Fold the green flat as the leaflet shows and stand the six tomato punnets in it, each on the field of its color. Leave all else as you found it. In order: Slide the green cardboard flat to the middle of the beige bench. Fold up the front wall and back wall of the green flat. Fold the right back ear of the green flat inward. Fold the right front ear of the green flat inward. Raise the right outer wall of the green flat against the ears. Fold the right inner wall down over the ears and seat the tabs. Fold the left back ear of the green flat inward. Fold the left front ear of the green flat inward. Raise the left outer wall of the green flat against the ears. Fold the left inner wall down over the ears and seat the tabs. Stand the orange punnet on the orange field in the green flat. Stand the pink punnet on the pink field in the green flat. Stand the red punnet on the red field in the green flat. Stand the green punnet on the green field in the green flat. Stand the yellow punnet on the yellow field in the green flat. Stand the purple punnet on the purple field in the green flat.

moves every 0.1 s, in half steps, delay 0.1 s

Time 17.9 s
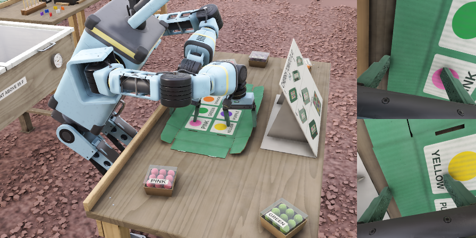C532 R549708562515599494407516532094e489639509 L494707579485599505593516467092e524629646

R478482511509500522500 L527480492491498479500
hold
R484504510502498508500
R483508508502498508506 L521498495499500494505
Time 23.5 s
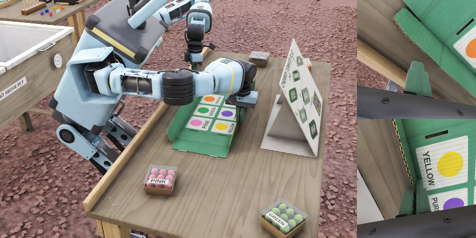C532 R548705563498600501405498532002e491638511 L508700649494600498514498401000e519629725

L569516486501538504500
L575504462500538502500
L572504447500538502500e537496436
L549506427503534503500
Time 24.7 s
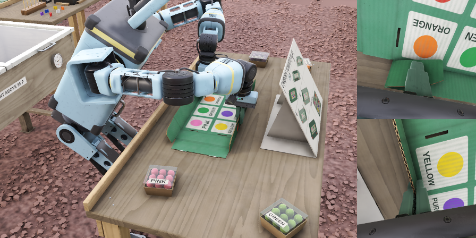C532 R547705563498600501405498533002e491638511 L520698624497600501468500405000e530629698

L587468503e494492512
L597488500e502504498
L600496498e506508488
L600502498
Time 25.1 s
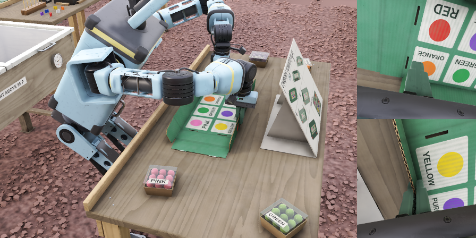C532 R547705563498600501405498533002e491638511 L539691625500600500468500405000e528626702

L600502498
L600500498
L600502498
L597510500
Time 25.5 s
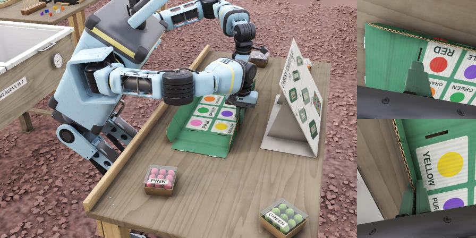C532 R547705563498600501405498533002e491638511 L561691625499600500468500405000e530630697

L592522506e509518461
L569548515
L538568524
L492552527
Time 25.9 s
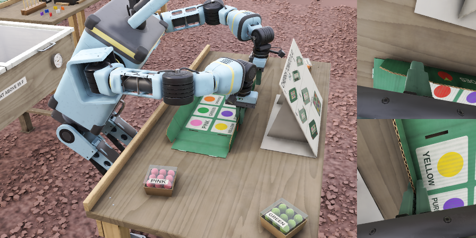C532 R547705563498600501405498533002e491638511 L578698627499600500468500405000e533635689

L448520524
L423502514
L416500501
L422500473e497484503
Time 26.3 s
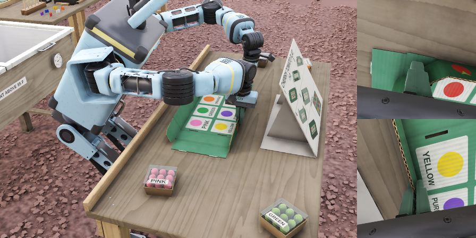C532 R547705563498600501405498532002e491638511 L566703631500600500468500405000e531637698

L435500447
L461502429
L490500422
L513500429
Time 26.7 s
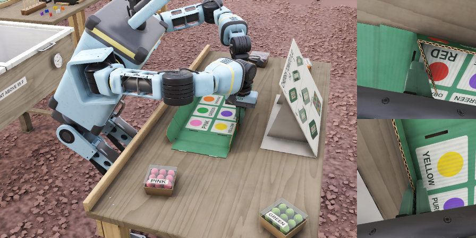C532 R547705563498600501405498532002e491639511 L555703619500600500468500405000e532635694

L525496447498500500500
L510468490489500505500
L484438530481500506500e489474568
L469442562486498503500
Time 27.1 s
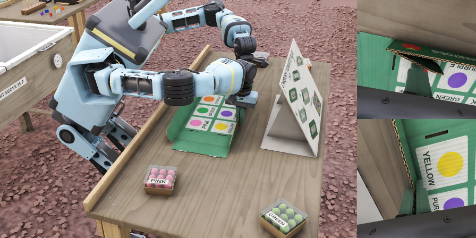C532 R547705563498600501405497532002e491639511 L557698612498600495468494405000e533635685

L465468578494500501500
L465490588
L468500592
L474508594
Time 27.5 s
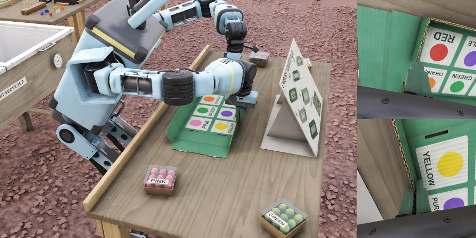C532 R547705563498600501405498532002e491638511 L549692630497599490468489406000e528631706

L483514596e460508583
L497520595
L509524592
L515530591
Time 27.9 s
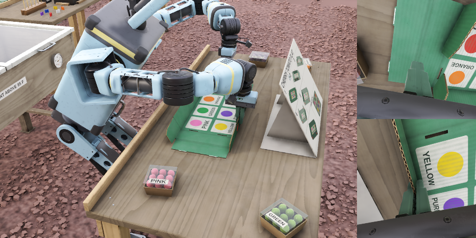C532 R547705563498600501405498532002e491639511 L546695651497599490468489406000e519634725

L517530582
L512520551
L504508518
hold
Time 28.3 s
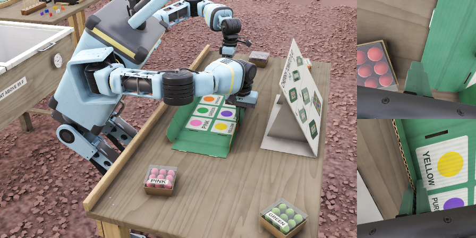C532 R547705563498600501405498532002e491639511 L549700665497599490468489406000e512639737

hold
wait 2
L503500497
hold
hold
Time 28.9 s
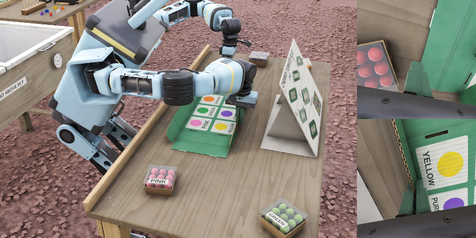C532 R547705563498600501405498532002e491639511 L549700665497599490468490406000e512639737

hold
R500482500 L503538505e502508500
R500456500 L506570507e504520501
R502458500 L499554494495500503500e505516497
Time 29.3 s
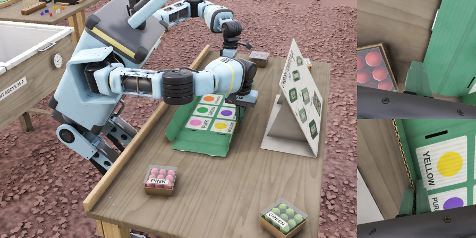C532 R547702563498600501405497533002e491638511 L550705666497599491468490406000e512640737

L490514476489500505500
L488470458477500507500
L484450450469500509500
L482480440471500509500
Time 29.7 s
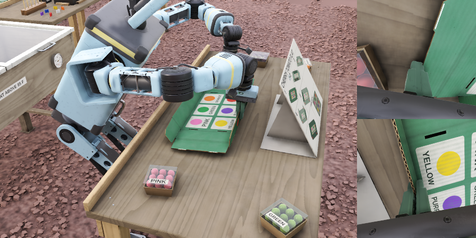C532 R547699561497600499406498533002e490635511 L548706661492598480469478407000e512642737

R500498516 L479526435477500507500
L479536437479500507500
R500506510 L482518447481500506512
R502516508 L483490455481500506500e505504495
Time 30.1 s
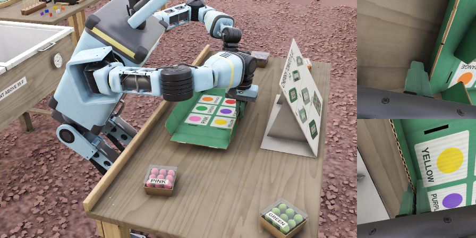C532 R547699562497600500405498532002e490635511 L544708649487592464471462412000e513645736

R501524504 L486454464477500507530e495496505
R499530506 L483456463477500505500e495498505
R500532510 L484474465481500506532
R503520503 L495472497489500505500
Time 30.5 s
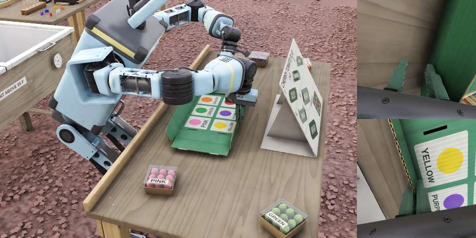C532 R547704562498600502405497532003e490637510 L541701642483585450473447419039e513646736

L504466526496502501519
R500502500 L495474505
L483488463502500500481
L475494434513500495500e542474449
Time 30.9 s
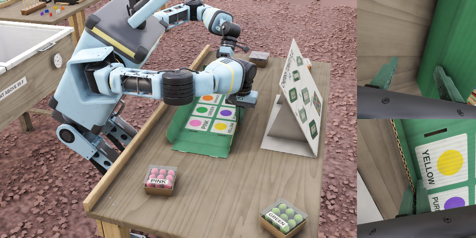C532 R547705563497600501405497532002e491638511 L540696642482583448473445421064e511645738

R502502500500502498519 L471496429524500490487e551460429
L478502448527502492500e544466434
R500494502500502498525 L489508472521500493500e530478450
R506458499500502498500 L498508490e513486475
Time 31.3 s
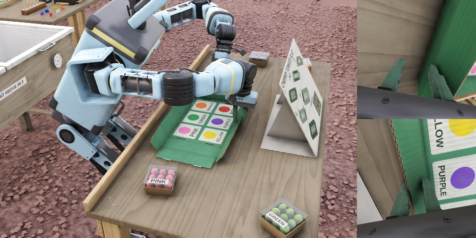C532 R547705563497600501405497532028e491639511 L535696629487592462470460413043e520639725

R504424501500502498505 Le503494493
R474426510 L500500502500500500500
R441450520500500500504
R422474526
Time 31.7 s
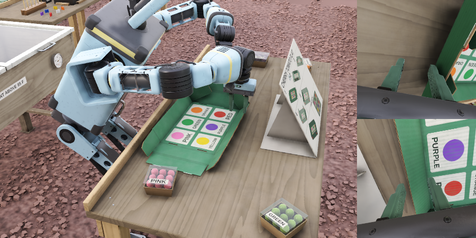C532 R544692564499600500406499533044e489632511 L535697629488593465470463412043e522637722

R414492528500500498504e474478475
R413500530
R411500531500500498504
R411502531
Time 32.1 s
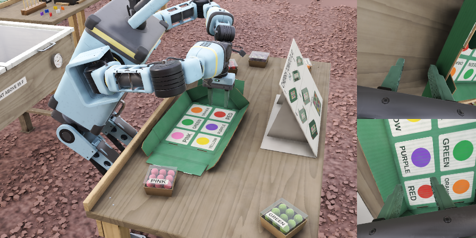C532 R525690570500600500406500533052e484628505 L535696629488593465470463412043e522637722

R411502531500498500504
R413500532e494484499
R413502530500500500504e498482509
R418516529e505490511
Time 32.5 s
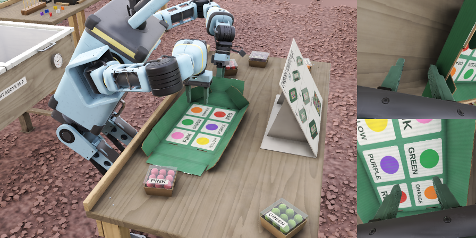C532 R505690577501600500405501532060e481625504 L535696629488593465470463412043e522637722

R430534524500500498486
R464552512
R498562500500500502464
R517550494500500502500 L500500498
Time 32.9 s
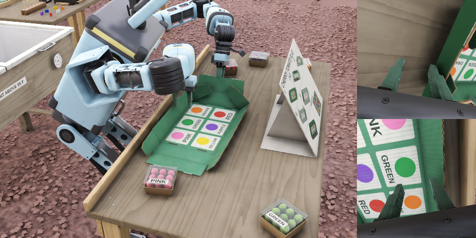C532 R493698581502600499405503532039e483626506 L535696629488593465470463412043e522637722

R519532494
R511514495
hold
hold
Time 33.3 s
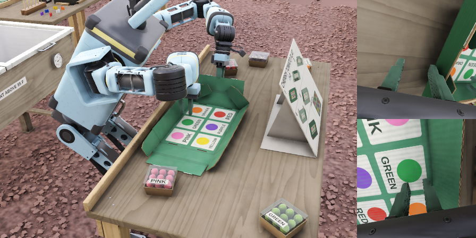C532 R497704580502600499405502532023e485631505 L535696629488593465470463412043e522637722

R500500500500500500476
hold
hold
hold
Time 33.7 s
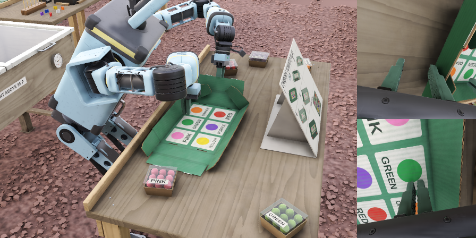C532 R497704580502600499405502532000e485631505 L535696629488593465470463412043e522637722

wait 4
L498500502
hold
hold
hold
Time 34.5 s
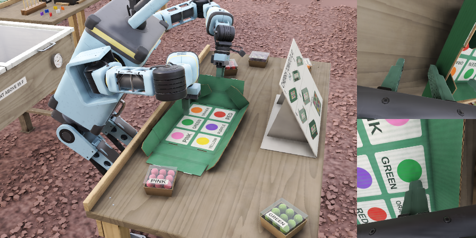C532 R497704580502600499405502532000e485631505 L535696629488593465470463412043e522637723

R525490466500500500519 L511498530498500500500
R550480433500500502538e454494453 L520496561496500501500
R557476419 L523496573496500501500
R555476420500500502540 L525496572496500501503
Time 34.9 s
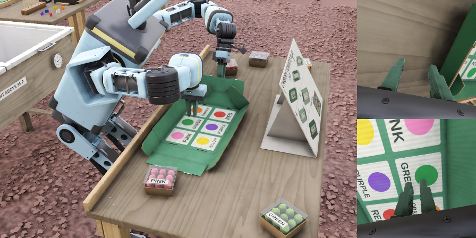C532 R504702571501600500405501532020e480631500 L538696637488592463471461413043e518638728

R558478421500500502529 L525498572497500503500
R560480421500500502520 L525498572497500503500
R563484424e478502483 L525496572496500501500
R567490425e488502491 L523496566496500501500
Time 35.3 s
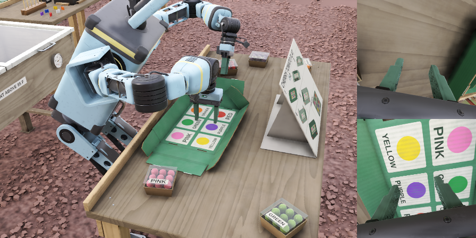C532 R517697553499600500405499532061e471632492 L543695654486591460471458414046e510642739

R569494427500500500500e500502500 L513498540
R568506431500500502500 L505500513
R550538452
R531568472498500500472
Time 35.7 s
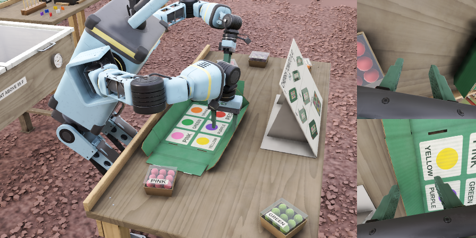C532 R531697538498600501405498532061e470633491 L546695661486590459471456415046e505643744

R512552489
R502520500500500500500
R498504502
hold
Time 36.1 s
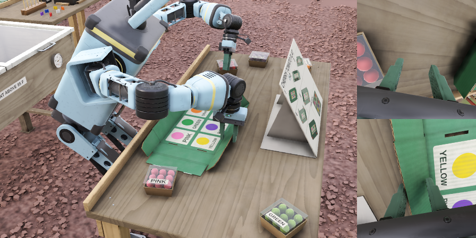C532 R534706535498600501405498532034e472638491 L546695661486590459471457415046e505643744

R500500500
R500500500500500500466
hold
hold
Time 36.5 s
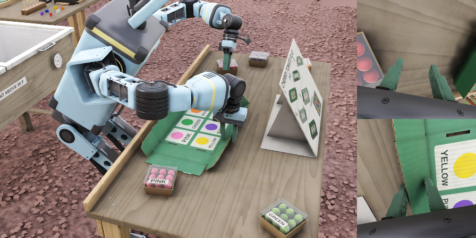C532 R534706536498600501405498532026e472638491 L546695661486590459471457415046e505643744

hold
R502510502
R513508520
R524504542
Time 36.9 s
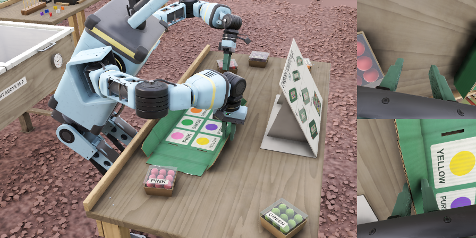C532 R534704536497600501406497533016e472637492 L545695661486590459471457415046e505643744

R536506568
R544512584e558498556
R545512588
R539514581
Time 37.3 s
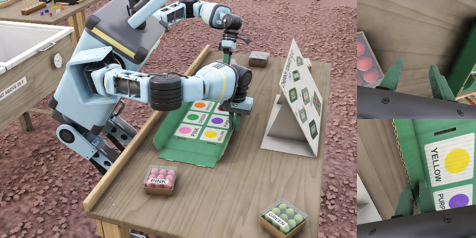C532 R541703551497600501405497532011e482636500 L545695661486590459471457415046e505643744

R531518563
R522520542
R511522522 L502502500
L502502500
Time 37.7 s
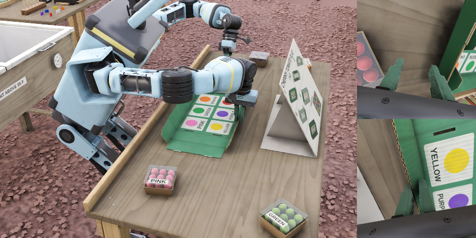C532 R547703562497600501405497532010e490637511 L545694661486590459471457415046e505643744

R503522505
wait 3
L504502501
L506502501
hold
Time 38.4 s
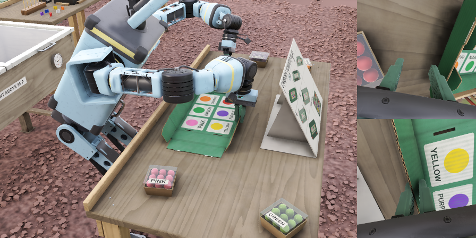C532 R547703562497600501405497532010e491637512 L545695661486590459471457415046e505643744

hold
hold
R501508504
R500498502
R502498500
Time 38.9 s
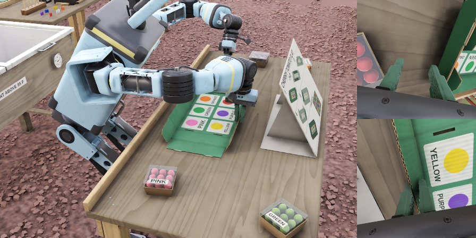C532 R547703563497600501405497532009e491637512 L546695661486590459471457415046e505643744

hold
R503510497
R502514498
R502516498
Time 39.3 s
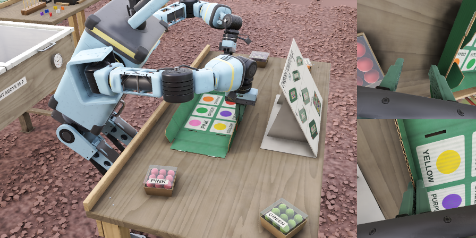C532 R547702563497600501405497532002e491637511 L546695661486590459471457415046e505643744

L502502500
hold
hold
L488494466498500500500e512492491
L476486432494502501500e527486473
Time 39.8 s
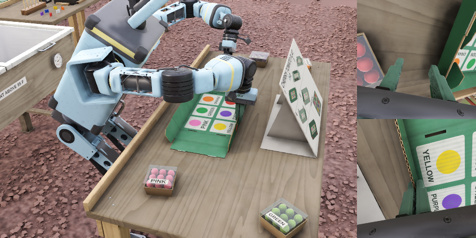C532 R547702563497600501405497532002e491637511 L546695661486590459471457415046e505643744

L473484416495502503500e533486466
L473490416495500503500e535488463
L473500418
L474510424504500499500
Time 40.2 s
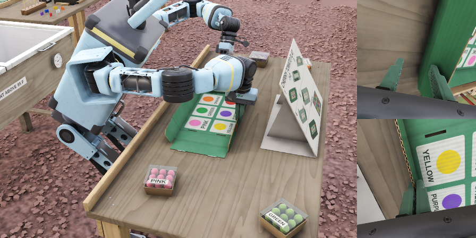C532 R547702563497600501405497532002e491637511 L540692645485588455471453417046e512640737

L479520437511500495500
L485526454517500494496
L490524467519500494500
L495526477521502493500
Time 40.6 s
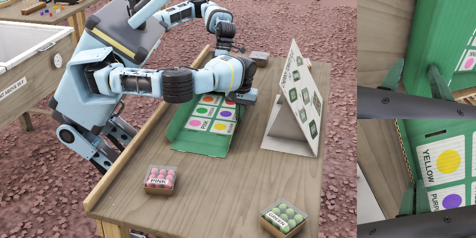C532 R547702563497600501405497532002e491637511 L535694632487591462471460413041e520638726

L497524486516502496500
L498520492
hold
hold
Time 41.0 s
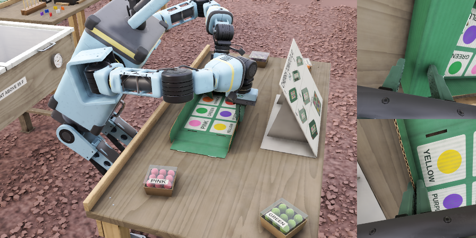C532 R547702562497600501405497532003e491637511 L535695629490595470469469410042e523635720

L499508494487500505504e493508514
L499498494476500510500e485522532
L500496498481500508500
hold
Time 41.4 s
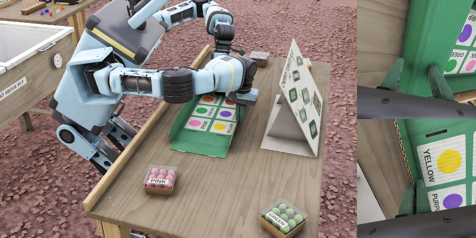C532 R547702562497600501405497532003e491637511 L534695628487591461470459414045e521637724

L502504500500500500500
hold
hold
hold
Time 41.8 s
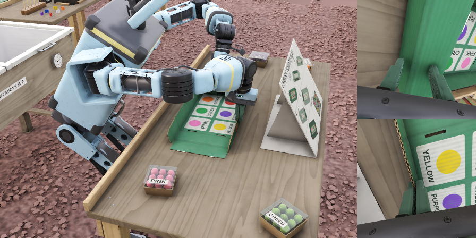C532 R547702563497600501405497532002e490637511 L534694629486590459471456415045e520638725

hold
hold
hold
hold
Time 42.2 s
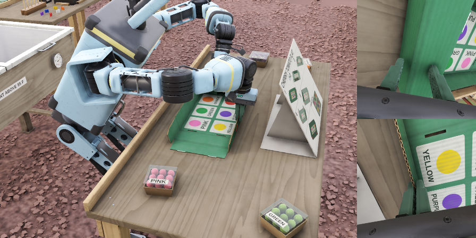C532 R547702563497600501405497532002e490637511 L534694629486590459471456415045e520638725

L502506500502500500497
R502510502 L502514500513500495500
R502506502500500498520 L502522502523500493500
R502504500 L503520503519500496500
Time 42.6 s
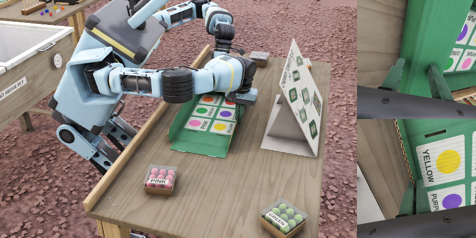C532 R547702563497600501405497532002e490637511 L534695628487591461470459414043e521637724

hold
L503512503504500499500
R502496502500502498514
R506470499
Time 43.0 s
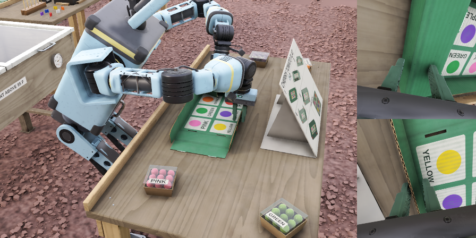C532 R547703563498600501405498532022e490637511 L534696628489594468469466411043e523636721

R502442500500500500504e495464503
R468440511
R428458527500500498504
R407480532
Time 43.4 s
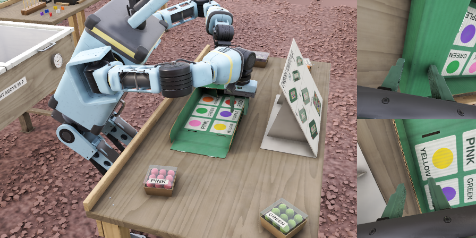C532 R544693564499600500405499532039e489631510 L534696628489594468469466411043e523635721

R401494535500500500504
R398500538500500500500e478480483
R396502538500500498504
R395502536
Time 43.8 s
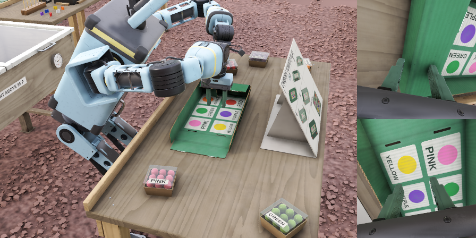C532 R523690571500600500405500532047e483626505 L534696628489594468469466411043e523636721

R397504536500500500504
R405516534498500500500
R416534529498500500486e512494516
R455554519500500500500
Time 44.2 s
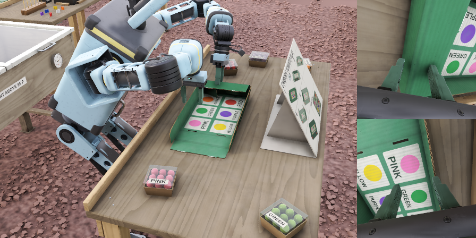C532 R500691579502600499405502532055e481624505 L534696628489594468469466411043e523636721

R491564504500500500473
R509554496
R511534495
R508516498
